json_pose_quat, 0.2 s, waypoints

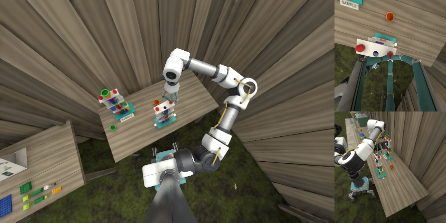R 449 -126 396, 0 0 -100, 0 -100 0, 6, tips 0 -10 200, 8 4 200, -8 4 200. Base. Camera 111 -20 1084, 35 -8 -93, -23 -97 0
{"arm": {"position": [0.449, -0.126, 0.396], "rotation": [0.000, 1.000, 0.000, -0.001], "gripper": 0.006, "thumb": [0.000, -0.010, 0.200], "index": [0.008, 0.004, 0.200], "middle": [-0.008, 0.004, 0.200]}, "base": [0.000, 0.000, 0.000]}

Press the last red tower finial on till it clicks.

{"arm": {"position": [0.448, -0.126, 0.388], "rotation": [-0.005, 1.000, -0.001, -0.002], "gripper": 0.005, "index": [0.008, 0.005, 0.200], "middle": [-0.008, 0.005, 0.200]}, "base": [0.000, 0.001, 0.000]}
